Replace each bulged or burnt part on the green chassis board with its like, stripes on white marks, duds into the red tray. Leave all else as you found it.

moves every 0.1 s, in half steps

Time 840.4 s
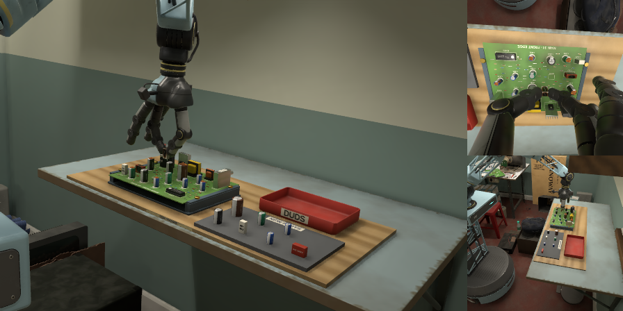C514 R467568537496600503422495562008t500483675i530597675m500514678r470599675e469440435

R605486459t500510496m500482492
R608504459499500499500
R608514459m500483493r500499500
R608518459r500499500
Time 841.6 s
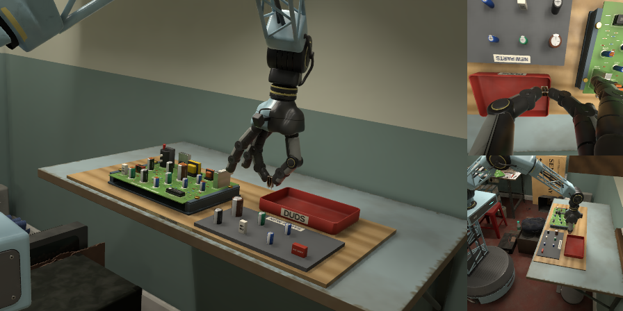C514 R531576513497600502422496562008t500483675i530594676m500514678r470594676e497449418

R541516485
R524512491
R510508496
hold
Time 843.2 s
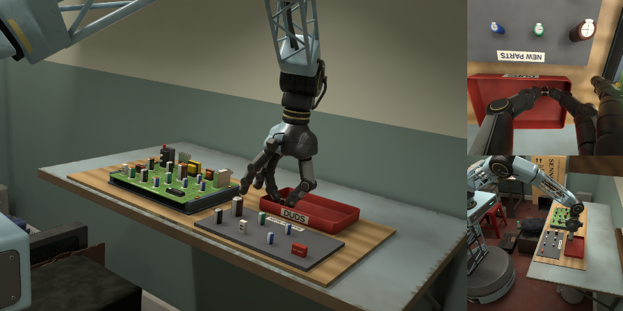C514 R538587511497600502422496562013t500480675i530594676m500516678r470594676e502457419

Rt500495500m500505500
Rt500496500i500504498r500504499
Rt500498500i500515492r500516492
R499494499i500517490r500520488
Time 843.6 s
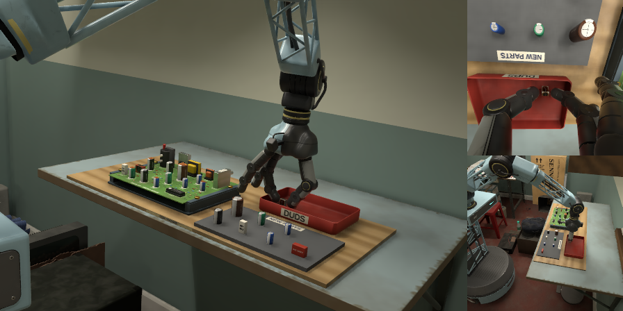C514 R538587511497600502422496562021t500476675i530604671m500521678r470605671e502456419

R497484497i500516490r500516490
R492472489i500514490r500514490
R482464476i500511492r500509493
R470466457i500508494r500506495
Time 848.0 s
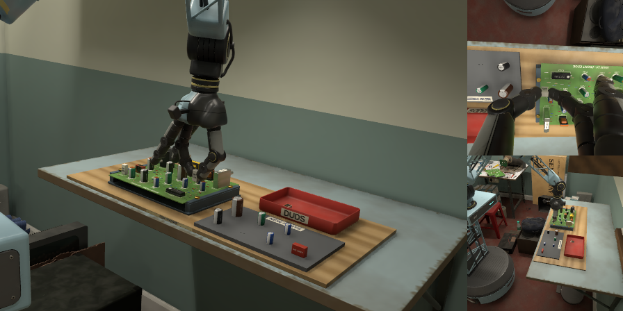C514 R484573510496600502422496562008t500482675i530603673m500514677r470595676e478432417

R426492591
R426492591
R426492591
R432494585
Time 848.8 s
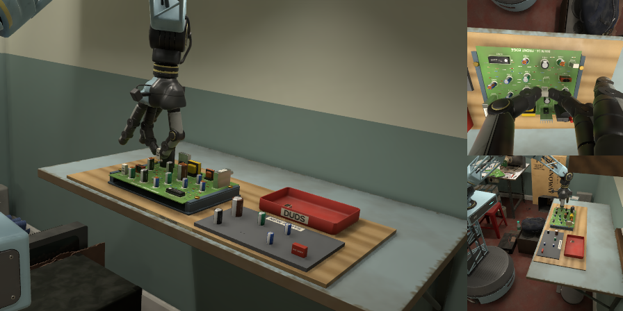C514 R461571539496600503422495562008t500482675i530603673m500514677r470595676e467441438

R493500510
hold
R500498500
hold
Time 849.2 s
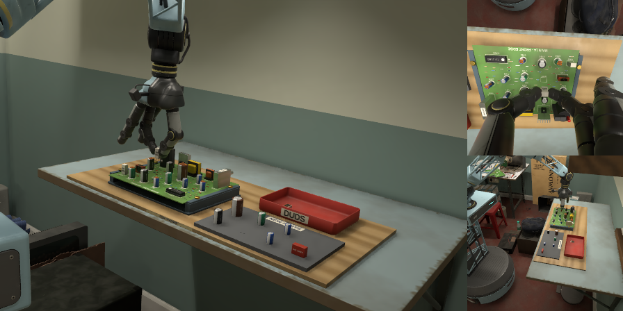C514 R460571540496600503422495562008t500482675i530603673m500514677r470595676e466442439

R500502500
R501508499
R499518499
R499528499
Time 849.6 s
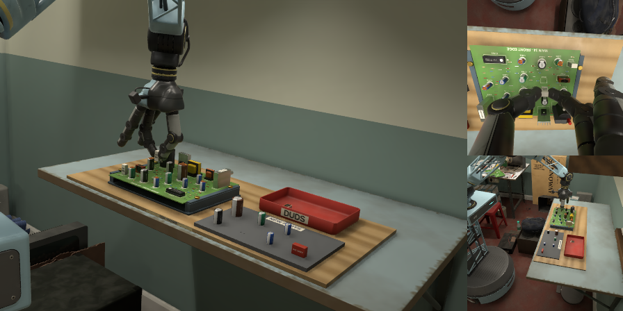C514 R460573540496600503422495562008t500482675i530603673m500514677r470595676e466443439

R499536499
R501534499
R500530500
R500520500
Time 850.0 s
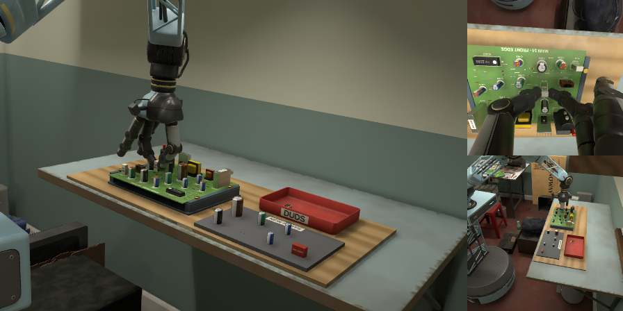C514 R460580540496600503422495562008t500482675i530603673m500514677r470595676e467446442

R500512500
R501508499
R499508499
R500508500
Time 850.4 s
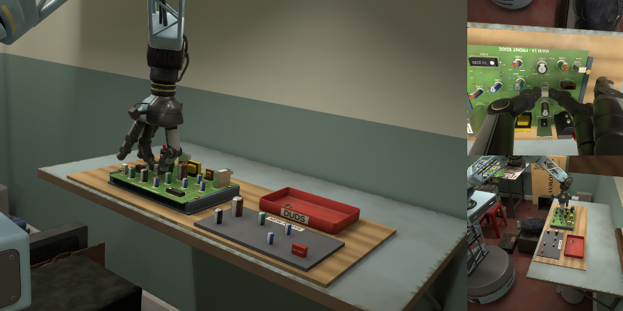C514 R460582540496600503422495562008t500482675i530603673m500514677r470595676e467447443

R500506500
hold
hold
hold
R499504499t500516493i500506496m500475488r500502500
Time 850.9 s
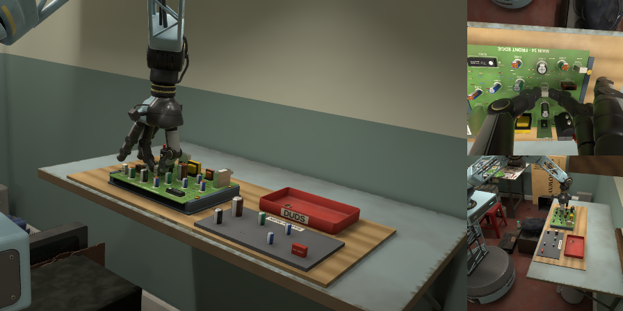C514 R460582540496600503422495562008t500482675i530603673m500514677r470595676e467447443

R499510499t500522490m500468483r500501500
R500514500i500505497m500467482
R500514500r500499500
R500516500t500521490r500499500
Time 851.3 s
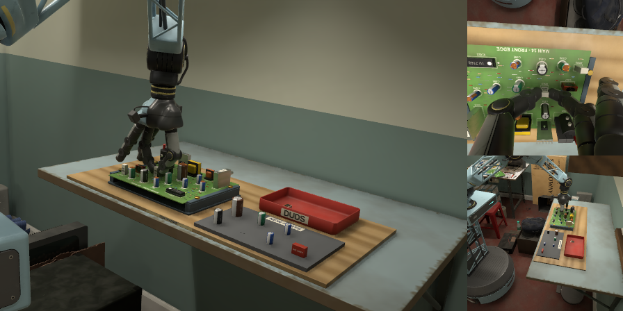C514 R460583540496600503422495562007t500483675i530608671m500514677r470595676e467448443

Ri500501499
hold
hold
R500508500i500497502m500467483
R500504500
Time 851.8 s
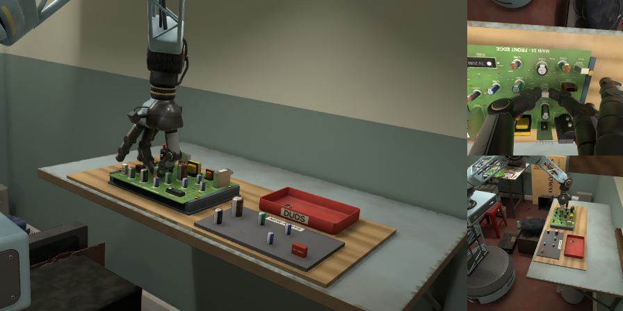C514 R460583540496600503422495562007t500483675i530607671m500514677r470595676e467448443

R500500500
R500496500
Ri500501499
hold
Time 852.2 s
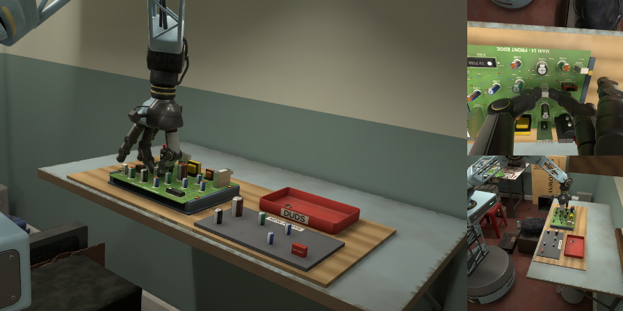C514 R460583540496600503422495562007t500483675i530605672m500514677r470595676e467448443

Ri500500499r500499500
Ri500497501
Ri500495502
Rt500511496i500499501m500482493
R500500500t500501500i500503499m500499500r500501500
Rt500499500m500501500
hold
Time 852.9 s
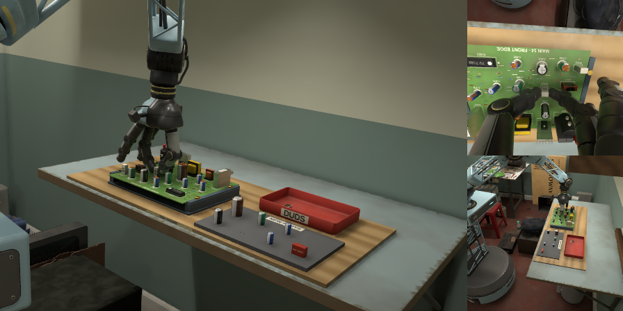C514 R460583540496600503422495562010t500481676i530605672m500515678r470595676e467448443

Rt500500499m500500499
Rt500499499m500500499
Rt500498499m500502499
Rm500502500
hold
Rt500499501i500506496m500502501r500510495
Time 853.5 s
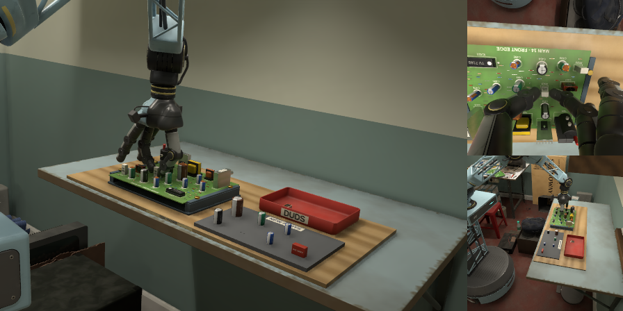C514 R460583540496600503422495562015t500479675i530605672m500518677r470595676e467448443

R499490499i500512492r500517491
R499478499t500497501i500512491m500504501r500517490
R491464503504500496500t500494500i500510492m500507500r500516489
R481462507507500490500t500493500m500508500r500513490
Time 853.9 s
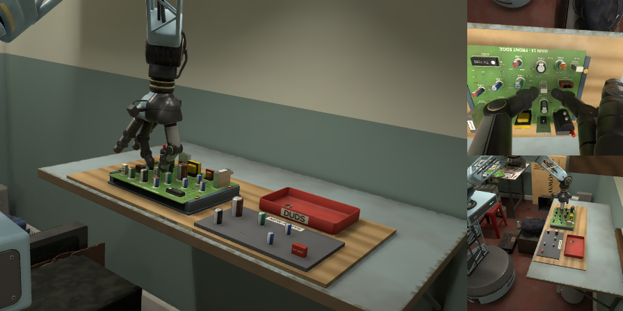C514 R459579540498600505422495562024t500475675i530615665m500523678r470616664e466445442

R464468512513500482500i500505496r500510492
R454480516519502476500r500506495
R456488515520502478500i500505496m500501500
R463492514516500482500i500505496
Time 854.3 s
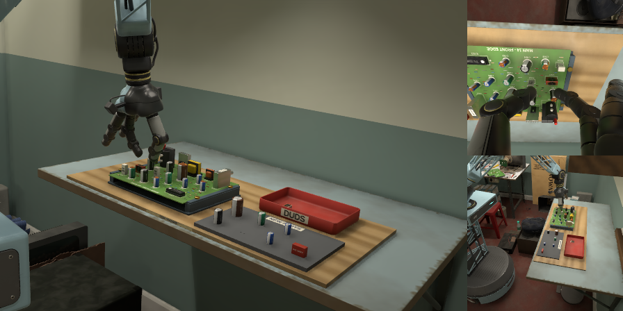C514 R451575543511598517422498563032t500471675i530619662m500527678r470624657e452437441

R476496509512500486500i500505496
R481498507509500489500i500505496
hold
hold
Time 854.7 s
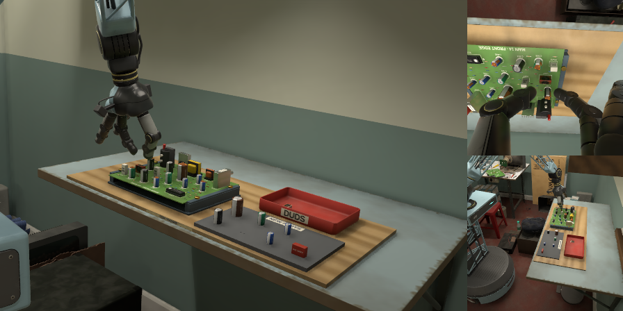C514 R448574545517596521422500563032t500471675i530623658m500527678r470624657e444434441

hold
R500500500i500502498
hold
R500504500
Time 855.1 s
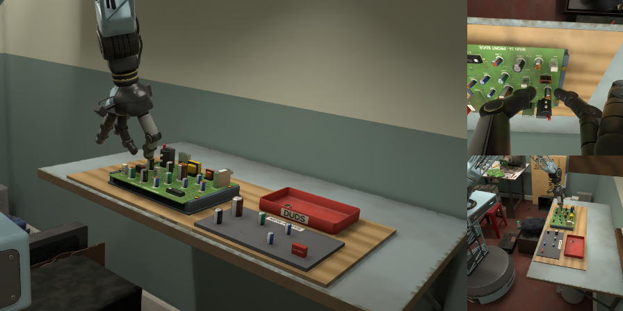C514 R448574545517596521422500563032t500471675i530623659m500527678r470624657e443434441

R500514500
R497524500i500503497
R497534500
R499534499
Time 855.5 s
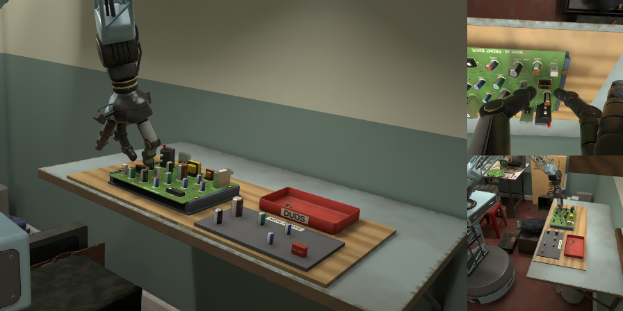C514 R447579545517596521422500563032t500471675i530622659m500527678r470624657e443436444

R501532499
R501522499
R500514500
R500508500t500503500i500502498m500497500
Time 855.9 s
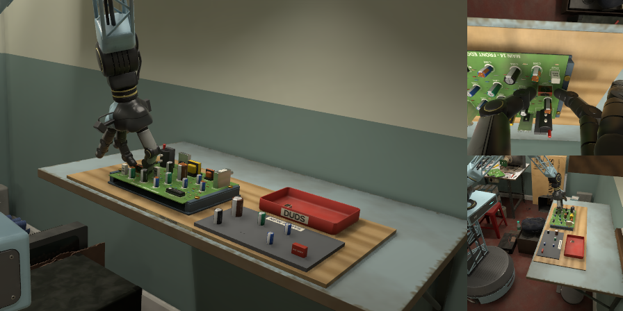C514 R448584545517596521422500563032t500471675i530622659m500527678r470624657e443438446

R500504500t500504500m500495500
R500502500
Rt500504500i500503497m500495500
R499498499t500499500m500499500
R499494499t500509497i500502499m500486495r500497502
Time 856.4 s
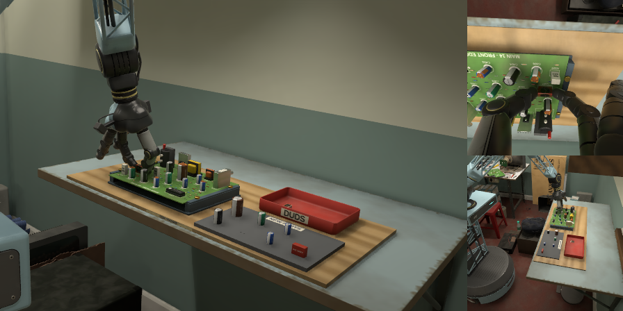C514 R448584545517596521422500563025t500474676i530621660m500523678r470624657e443438446

R500492500t500518493i500498501m500472488r500494505
R500488500t500525489i500494505m500463481r500492506
Rt500524490i500492506m500465482r500492506
R500494500t500524490i500492506m500464482r500492506
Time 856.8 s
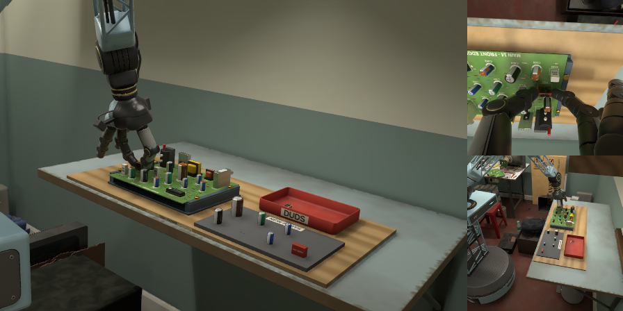C514 R447582545517596521422500563021t500476675i530617664m500521677r470616663e443437445

Ri500492506r500492505
Ri500492505r500492505
Ri500492505r500492505
R501498499t500521492i500495503m500466484r500493504
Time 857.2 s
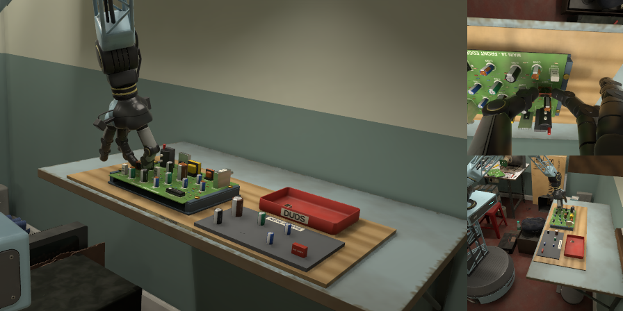C514 R447582545517596521422500563021t500476675i530606671m500521677r470606670e443437445

R501488499t500518493i500495503m500471487r500493504
R504472499t500516494i500495502m500474489r500493504
R517456495t500514495i500497502m500477490r500494503
R537448489t500513496i500497501m500478492r500494503
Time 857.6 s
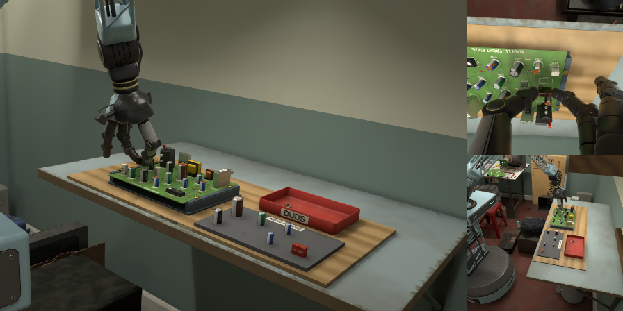C514 R449577545517596522422500563021t500476675i530601674m500521677r470598674e443435443

R567452480t500512496i500497501m500480492
R590462475i500498501r500498501
R607480469t500512497i500497501m500481493
R611490468501500501500i500497501m500482493
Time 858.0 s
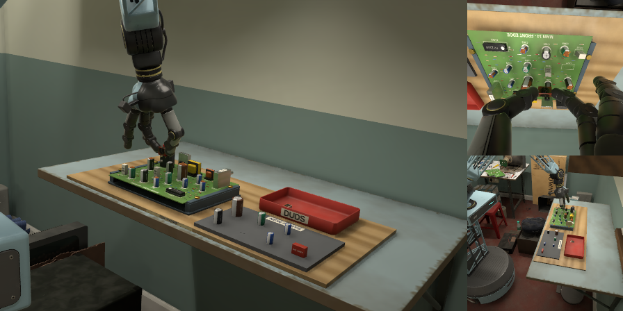C514 R465570540517596521422500563022t500476675i530598675m500521678r470595676e452431435

R609498469t500511496e568502464
R611502468501500501500e568506467
R611506468t500511496i500499500
R611504468501500501500m500483494
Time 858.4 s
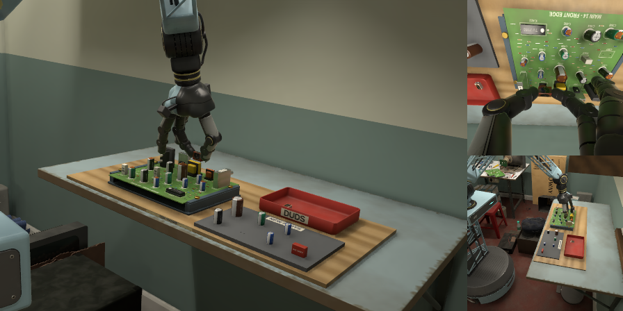C514 R487570534516596522422499562022t500476675i530595676m500521678r470595676e465432429

R609504466
R611506468
R608506468
R609504469501500501500
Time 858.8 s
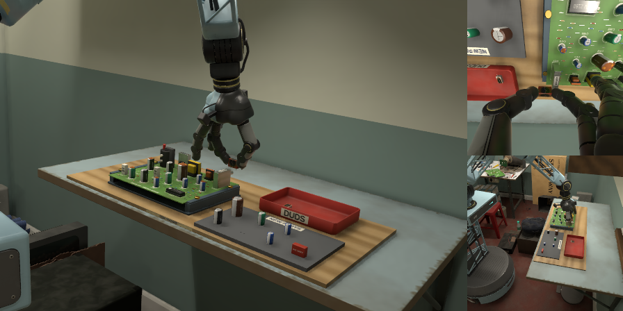C514 R510571528516596523422498562022t500476675i530594676m500521678r470595676e477435423

R609506466
R611510468
R609514469
R605520471501498501500
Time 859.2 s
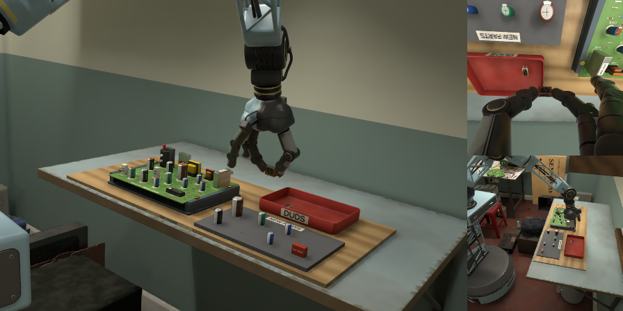C514 R532573522515596523422498562022t500476675i530594676m500521678r470595676e489440417

R587530475
R564538480
R537538489
R520532495
